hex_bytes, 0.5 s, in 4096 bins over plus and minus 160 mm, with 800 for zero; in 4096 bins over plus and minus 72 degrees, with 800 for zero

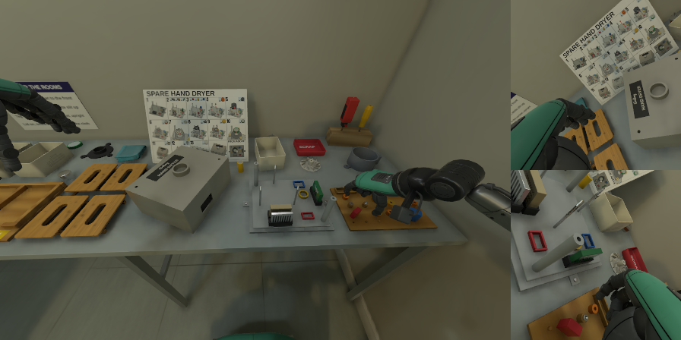R 311 400 313, 20 97 13, -57 0 82, 48, tips 15 4 124, 15 89 126, 6 43 74, -10 40 66, -22 39 60. L -375 168 260, 0 100 0, 3 0 -100, 96, tips 15 12 123, 21 -106 124, 4 -106 125, -13 -107 122, -28 -104 102. Base. Camera 479, 0 66 75, 100 0 0

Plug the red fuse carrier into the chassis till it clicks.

7FD7EC88C8087FF81F811800800800800800800800800800800800800800800800800800800800800800000800800800800800800800800800800800800800800800800800800
